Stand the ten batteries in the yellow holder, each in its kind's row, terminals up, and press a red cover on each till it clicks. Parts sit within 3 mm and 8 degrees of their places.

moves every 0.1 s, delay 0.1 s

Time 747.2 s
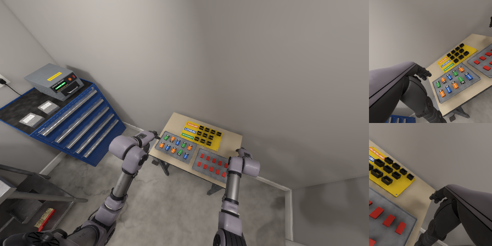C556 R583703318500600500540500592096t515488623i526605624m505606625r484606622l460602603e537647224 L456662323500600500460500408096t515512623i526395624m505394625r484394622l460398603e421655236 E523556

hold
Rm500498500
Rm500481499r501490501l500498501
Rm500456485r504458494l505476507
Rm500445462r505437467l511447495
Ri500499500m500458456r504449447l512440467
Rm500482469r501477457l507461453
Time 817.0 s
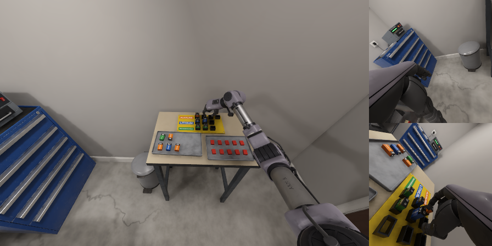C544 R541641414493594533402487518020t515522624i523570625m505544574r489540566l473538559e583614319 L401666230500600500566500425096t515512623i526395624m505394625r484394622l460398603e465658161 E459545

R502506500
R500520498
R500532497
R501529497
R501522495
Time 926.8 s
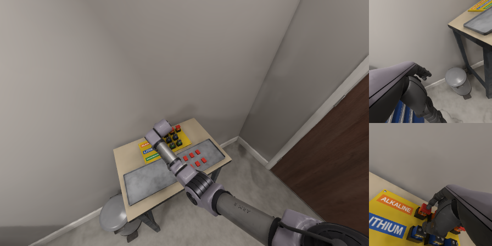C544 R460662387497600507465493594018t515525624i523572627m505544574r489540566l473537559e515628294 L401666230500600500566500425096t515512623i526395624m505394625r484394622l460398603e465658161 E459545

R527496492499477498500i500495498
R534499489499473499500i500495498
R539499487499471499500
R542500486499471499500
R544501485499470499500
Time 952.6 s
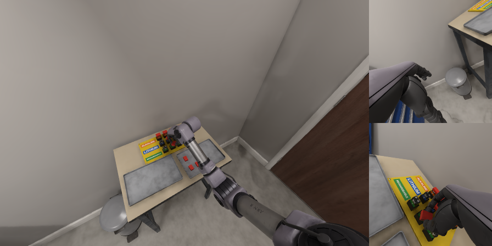C544 R482660373499600500420499560007t514530624i522560625m505544563r488542556l473539551e540642295 L401666230500600500566500425096t515512623i526395624m505394625r484394622l460398603e465658161 E459545

R468500513501529500500
R472501511501528500500
R476503509501526499500
R482505506501520499500
R490507504501513500500
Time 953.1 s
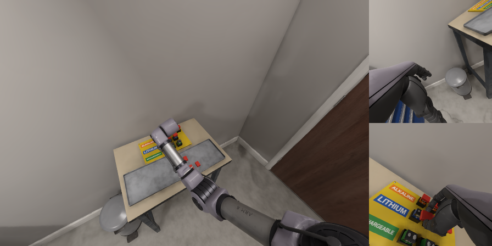C544 R466660379499600501462499593007t514530624i522560625m505545563r488543555l472540551e518633291 L401666230500600500566500425096t515512623i526395624m505394625r484394622l460398603e465658161 E459545

R497506502500506500500
hold
hold
hold
hold
hold
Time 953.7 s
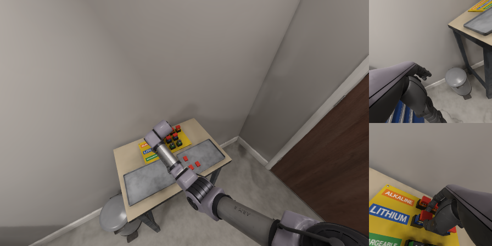C544 R464661381499600501473499596007t514530624i522560625m505545563r488543555l472540551e515631291 L401666230500600500566500425096t515512623i526395624m505394625r484394622l460398603e465658161 E459545

R499503500500500499500
R499505499
R499505499
R500505500
R501506500
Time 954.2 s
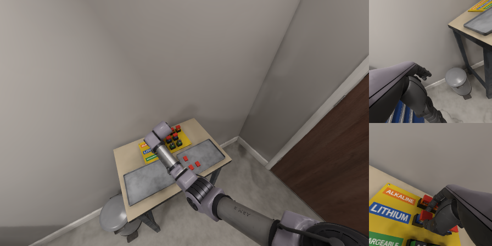C544 R463663380500600501473499596007t514530624i522560625m505545563r488543555l472540551e515631291 L401666230500600500566500425096t515512623i526395624m505394625r484394622l460398603e465658161 E459545

R501505500
hold
R500502500
hold
Rt504511497l500501500
Rt503509498i499492498
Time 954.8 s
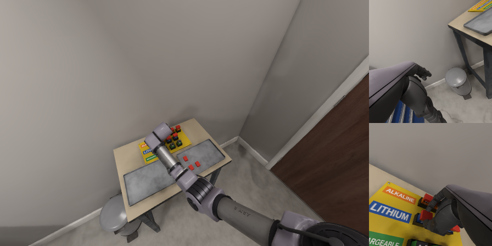C544 R463665380500600501473499596007t515530624i522560625m505545563r488543555l472540551e515632290 L401666230500600500566500425096t515512623i526395624m505394625r484394622l460398603e465658161 E459545

Rt501503499i500497499l500500501
R500501499t499500500i500501500l500499500
Rt499499500
hold
Rt500499500i500501500
Rt500497500i500503500
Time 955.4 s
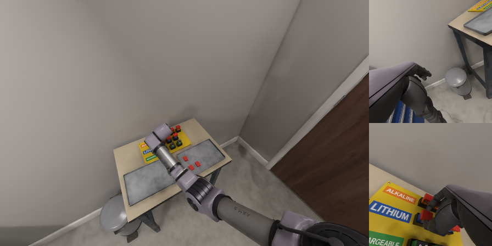C544 R463665380500600501473499596010t514529624i522562626m505545563r488543555l472539551e515632290 L401666230500600500566500425096t515512623i526395624m505394625r484394622l460398603e465658161 E459545

Rt501494500i501506500m500499503r500499503l500499502
Rt501496500m500499506r500499505l500499504
Ri500503500r500499506l500499507
R500499500m500500506r500499506l500499505
R500495500m500500506r500499505l500499504
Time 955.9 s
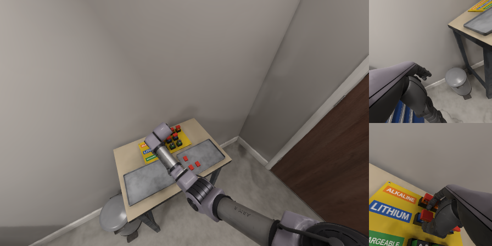C544 R463665380500600501473499596017t515524624i522568626m505544568r488542560l473538555e515632290 L401666230500600500566500425096t515512623i526395624m505394625r484394622l460398603e465658161 E459545

R500491500r500499504
R500490500501499500500l500500502
R501492498502498501500
R504496493502498501500t500501500
R506498489502498501500
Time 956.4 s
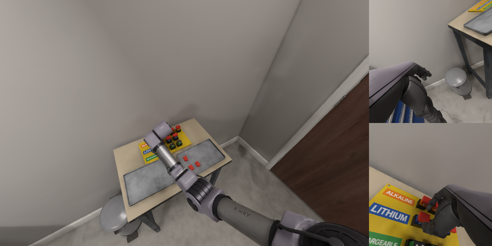C544 R464661380500600503472497596017t515524624i522568626m505544574r489540566l473538559e515632290 L401666230500600500566500425096t515512623i526395624m505394625r484394622l460398603e465658161 E459545

R506501488502498501500
R505502489502498501500
R504505493
R502509497
R501512499
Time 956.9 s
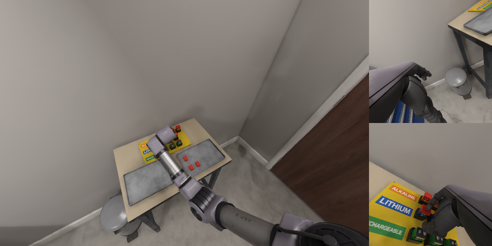C544 R466662375498600506469494595016t515525624i522568626m505544574r489540566l473538560e518638284 L401666230500600500566500425096t515512623i526395624m505394625r484394622l460398603e465658161 E459545

R502516497
R504523493
R505528491i500503501
R505529491i501504502
Ri501505503
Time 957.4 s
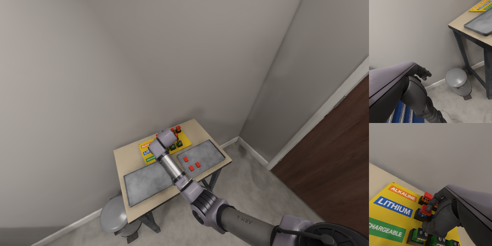C544 R466664375495599510469489595014t515525624i522565624m505544574r489540566l473538560e520640282 L401666230500600500566500425096t515512623i526395624m505394625r484394622l460398603e465659160 E459545

Ri501506503
Ri501507504
R505525490i501508504
R503512494i501509504
R502499497495499496500i501510503
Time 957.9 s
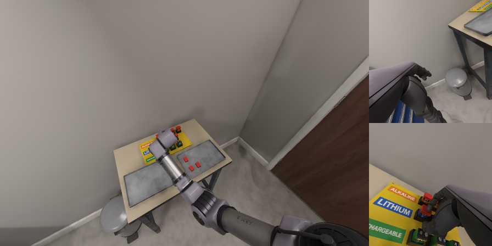C544 R466663375494599511469488594014t515525624i522565624m505544574r489540566l473538560e520641281 L401666230500600500566500425096t515512623i526395624m505394625r484394622l460398603e465659160 E459545

R503495498496496497500
R507493498498491498500
R514493495499484498500i500499500
R522497489499479498500i500495499
R528501484499475499500i500494498
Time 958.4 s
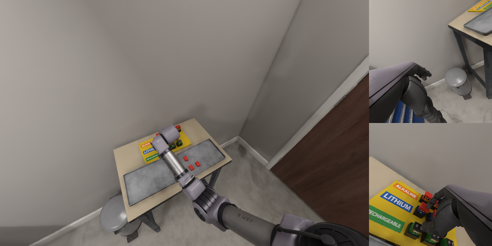C544 R470660373498600506456494589019t515525624i523574627m505544574r489540566l473538560e523641284 L401666230500600500566500425096t515512623i526395624m505394625r484394622l460398603e465658161 E459545

R533502482499472499500
R536503481499471499500
R537504480499471499500
R537505480498472499500
R539505479498472499500
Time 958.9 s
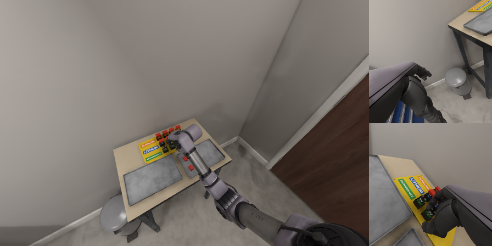C544 R487662364498600504418496557016t515525624i522568625m505544574r489540566l473538560e547648287 L401666230500600500566500425096t515512623i526395624m505394625r484394622l460398603e464658161 E459545

R539506479498472499500
R538507479498471499500
R537507480498471499500
R535507482498472500500
R531508484498473500500
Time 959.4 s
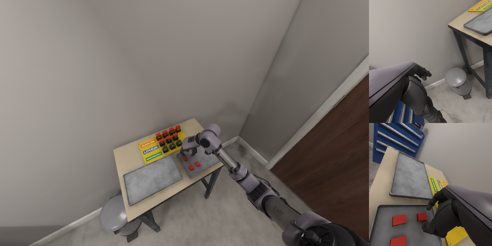C544 R507665352499600502400499508016t515525624i522568625m505544574r489540566l473538560e580643293 L401666230500600500566500425096t515512623i526395624m505394625r484394622l460398603e464658161 E459545

R524508487499476499500
R517508491499482499500
R510508495499489500500
R505505498499494500500
hold
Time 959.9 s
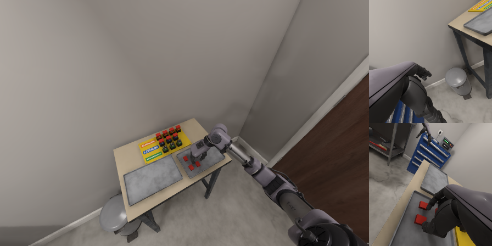C544 R519669346499600500405500469016t515525624i522568625m505544574r489540566l473538560e593636296 L401666230500600500566500425096t515512623i526395624m505394625r484394622l460398603e465658161 E459545

hold
hold
R499507501
R499513501
R499514500
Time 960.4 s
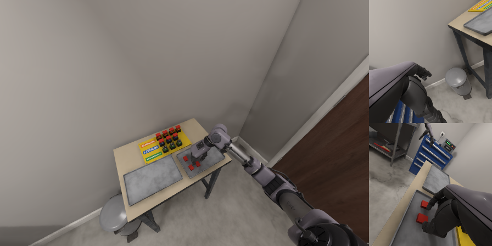C544 R519670346500600500405500468016t515525624i522568625m505544574r489540566l473538560e592637296 L401666230500600500566500425096t515512623i526395624m505394625r484394622l460398603e465658161 E459545

R500513500
R500509500
R500505500t500501500
R500502501t500504500i500496500
hold
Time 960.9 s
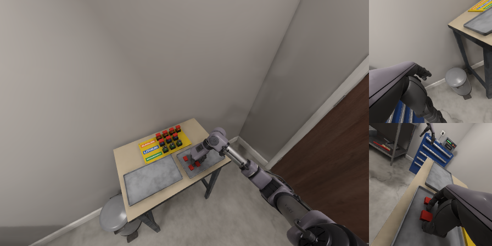C544 R519676346500600500405500468016t515525624i522568625m505544574r489540566l473538560e590639294 L401666230500600500566500425096t515512623i526395624m505394625r484394622l460398603e465658161 E459545

Rt499504500
Rt499505500i499496500
hold
Rt500505500i500496500
Rt500502500i500499500
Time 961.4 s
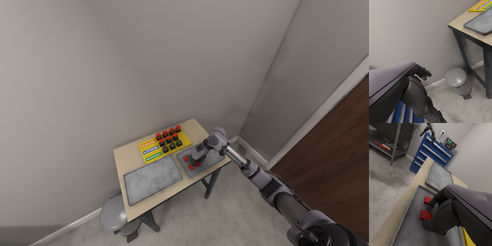C544 R519676346500600500405500468009t515529625i522563625m505544574r489540566l473538560e590639294 L401666230500600500566500425096t515512623i526395624m505394625r484394622l460398603e465658161 E459545

Rt500506498i499495498m500500499r500500499l500500499
Rt500511497i499491497m500500497r500500497l500500497
R499501499500501501500t501513496i499490496
R498495501500504501500m500500497r500500497
R497489504500509500500i499490497m500500497r500500497l500500498
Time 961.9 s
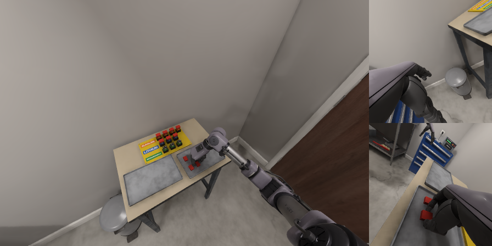C544 R519676346500600500405500469007t514531624i522561625m505544571r489540563l473538557e590639294 L401666230500600500566500425096t515512623i526395624m505394625r484394622l460398603e465658161 E459545

R493486510500517500500t503511497m500500497l500500498
R489485515500523501500m500500497r500500497l500500498
R485486518500527501500i499489496m500500497r500501497l500500498
R483488521500529500500
R482489522500528500500m500500497r500501498l500501498
